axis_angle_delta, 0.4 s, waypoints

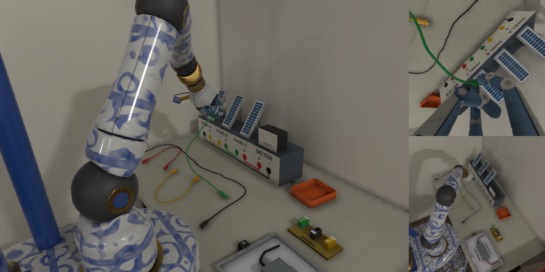R 521 362 229, 51 20 -84, 79 27 55, 18, tips 0 28 99, 11 3 143, -11 2 143. Base. Camera -7 -477 579, 46 80 -40, 85 -52 -7

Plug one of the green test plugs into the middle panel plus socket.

position: 2.5 7.9 -13.4; rotation: -0.03 -0.01 -1.00 19.9; gripper: 0.3; thumb: 0.0 0.0 0.1; index: -1.3 -0.3 -0.7; middle: 1.4 -0.2 -0.7
base: 0.0 0.0 0.0
